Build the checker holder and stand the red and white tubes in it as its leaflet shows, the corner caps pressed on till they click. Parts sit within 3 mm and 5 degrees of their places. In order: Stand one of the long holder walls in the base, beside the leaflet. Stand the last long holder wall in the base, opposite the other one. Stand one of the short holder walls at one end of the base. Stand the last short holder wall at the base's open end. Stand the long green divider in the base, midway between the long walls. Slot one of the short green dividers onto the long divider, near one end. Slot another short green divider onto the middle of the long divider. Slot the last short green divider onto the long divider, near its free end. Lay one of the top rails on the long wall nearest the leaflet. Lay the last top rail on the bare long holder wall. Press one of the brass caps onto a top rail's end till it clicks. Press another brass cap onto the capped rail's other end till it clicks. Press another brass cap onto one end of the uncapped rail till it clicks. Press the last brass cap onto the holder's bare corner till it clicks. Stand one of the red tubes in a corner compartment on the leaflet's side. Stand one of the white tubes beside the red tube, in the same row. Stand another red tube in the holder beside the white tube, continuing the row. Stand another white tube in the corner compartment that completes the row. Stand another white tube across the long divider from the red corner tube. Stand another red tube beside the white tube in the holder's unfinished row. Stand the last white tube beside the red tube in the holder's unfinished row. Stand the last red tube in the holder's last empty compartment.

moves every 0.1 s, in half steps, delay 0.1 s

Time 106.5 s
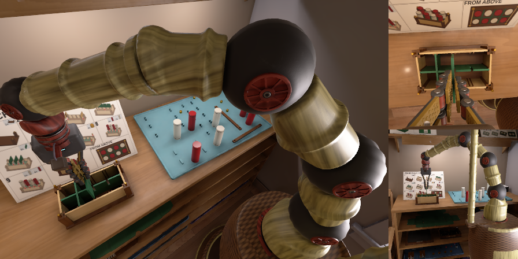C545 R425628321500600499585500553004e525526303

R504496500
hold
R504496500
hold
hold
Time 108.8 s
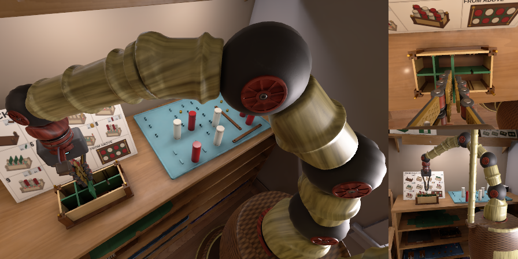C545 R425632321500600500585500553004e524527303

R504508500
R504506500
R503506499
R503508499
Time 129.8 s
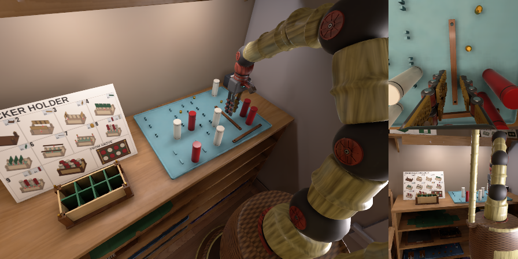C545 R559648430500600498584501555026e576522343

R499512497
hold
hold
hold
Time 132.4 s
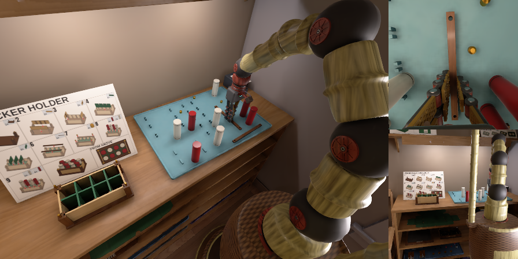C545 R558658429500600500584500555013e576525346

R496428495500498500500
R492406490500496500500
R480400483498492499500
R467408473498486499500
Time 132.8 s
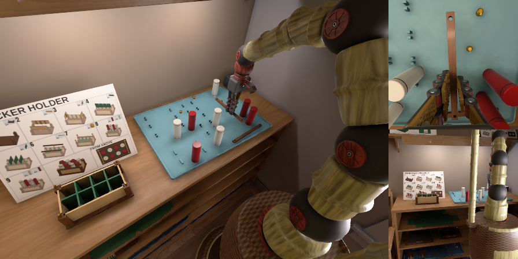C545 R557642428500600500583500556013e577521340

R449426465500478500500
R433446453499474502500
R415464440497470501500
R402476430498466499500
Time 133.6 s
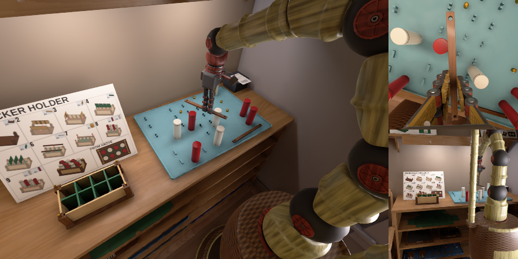C545 R519626402501600501547499588013e569513320

R393504425499462502500
R393506425499462502500
R393506425499460502500
R393506425498460503500
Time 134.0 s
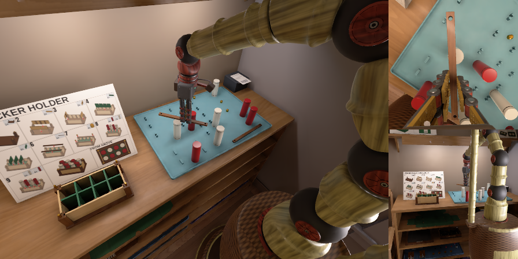C545 R495627385501600501519499598013e562514316

R393506425498462503500
R393506425499462502500
R393506425499462502500
R393506425499462502500
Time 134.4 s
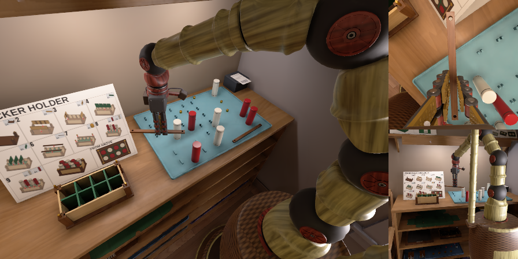C545 R471629369501600501490499600013e551516315

R393506425498462503500
R393506425498462503500
R392506427499462502500
R392506427499464502500
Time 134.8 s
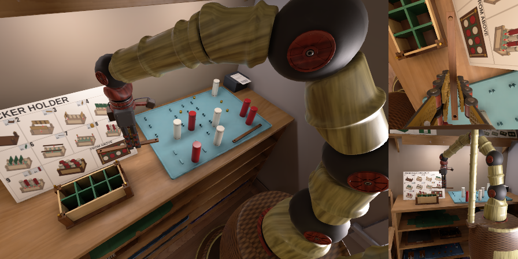C545 R448630352501600501463500593013e537521313

R399508428499470502500
R405508432500478504500
R422510444500486504500
R439514457
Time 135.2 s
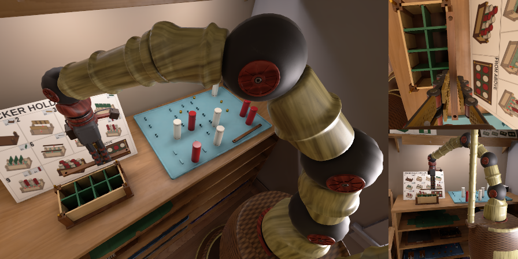C545 R427633338501600501447499585013e523528310

R464516474499498502500
R484516488
R496508495
hold
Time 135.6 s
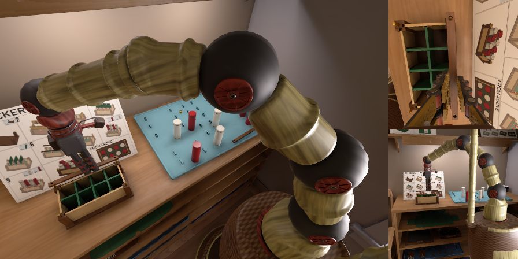C545 R422637334500600501447500585013e519531309

hold
hold
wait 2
R504496500
hold
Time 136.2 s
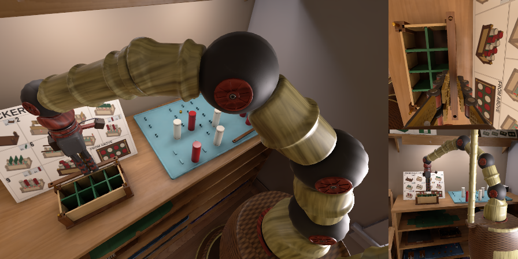C545 R422637334500600501447500585013e519531309

hold
hold
R503498499
R504502500
R504504500
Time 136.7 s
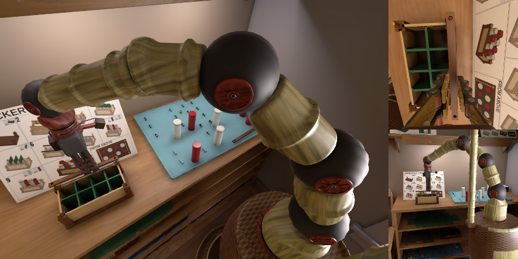C545 R422637334500600501447500585013e519531309

R504504500
R503506499
R503508499
R503508499
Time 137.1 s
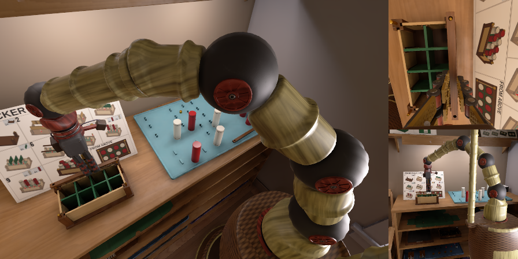C545 R422639334500600500447500585013e519532309

R503506499
R503506499
R503508499
R504506498
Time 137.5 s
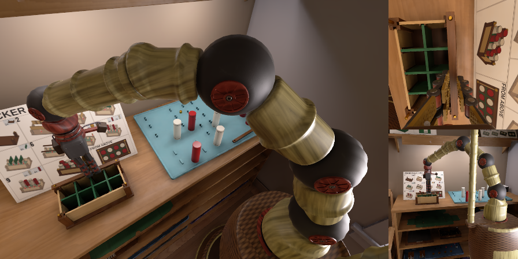C545 R422641334500600501447500585013e518533309

hold
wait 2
R503496499500500500510
hold
hold
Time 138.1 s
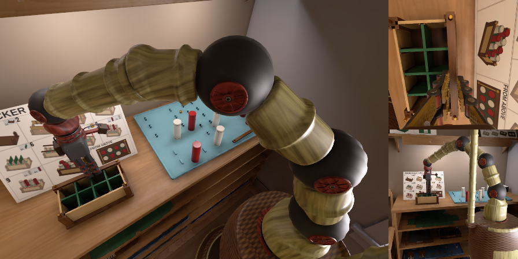C545 R422642334500600500447500585013e518533309

hold
hold
hold
R503494499
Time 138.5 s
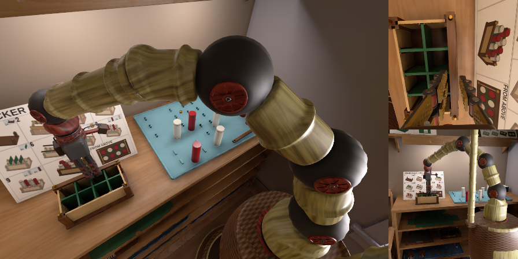C545 R422642334500600501447500585023e518533309

R504480500
R508462502
R527450509
R552448522500500500497
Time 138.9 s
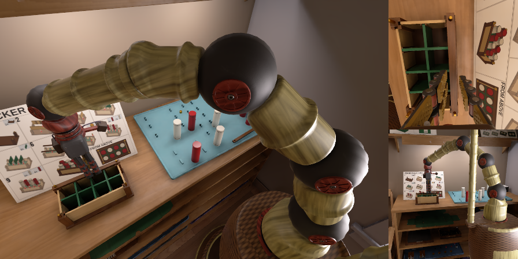C545 R423637335500600501447500584023e521530309

R583456536
R605470546
R616482551500498500500
R618488552
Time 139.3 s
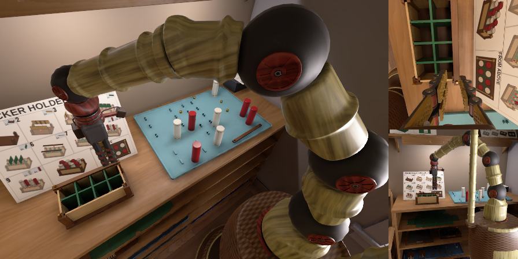C545 R442630343499600500446499584021e538520310

R618492552499498497500
R620492553
R620492553501498498500
R623492552
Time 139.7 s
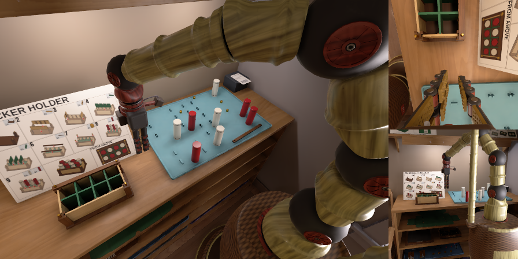C545 R467628355499600500445500584020e555514309

R623490552501498498500
R620490553
R620492553500498496500
R620494553
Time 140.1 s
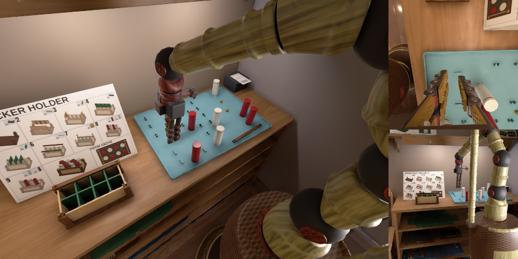C545 R493627367498600500444499583020e569511307

R622492554502498497500
R622492554
R622492554501498498500
R622496554
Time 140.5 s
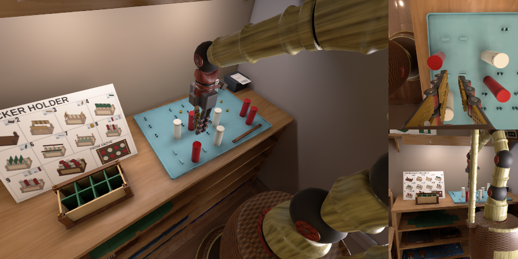C545 R519626379498600500443499582020e578509304

R622500554500498496500
R620506553
R619516554502498497500
R617528553502496497500
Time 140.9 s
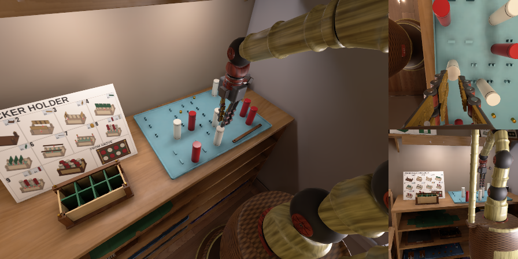C545 R545627391499600499442500581020e581509305

R614540551
R609552548
R600560543
R589564539
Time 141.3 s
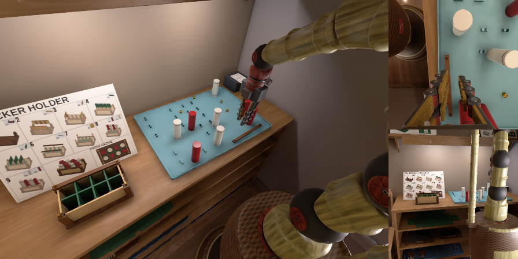C545 R568637402499600499440500580020e583512316

R569562529502498497500
R546556520
R523540512
R510526503
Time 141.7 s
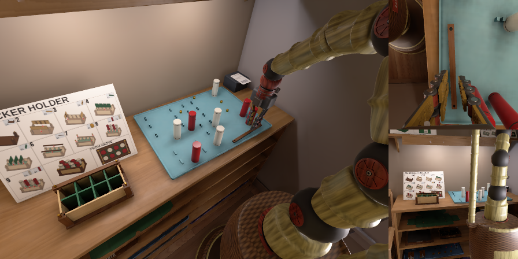C545 R581650408499600499440500580020e585516326

R503512499
hold
R498498499500500500500
hold
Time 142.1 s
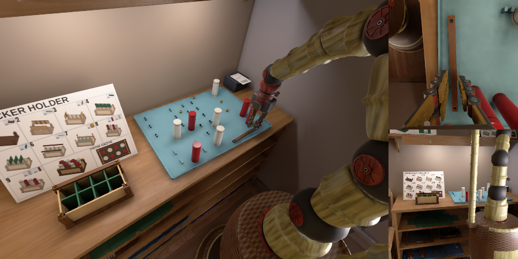C545 R582653408500600500440500580020e585517327

R500500500
R507510504
R512520507
R509524505
